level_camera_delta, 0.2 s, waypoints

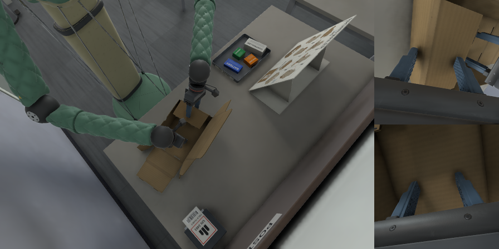R -119 912 299, 19 94 29, 84 0 -55, 60. L -50 850 407, -19 90 -39, -52 -43 -74, 62. Base. Camera 929, -8 93 37, 100 9 0

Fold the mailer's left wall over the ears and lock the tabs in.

R500508500499500500500 L499508500505499491500 B500500500
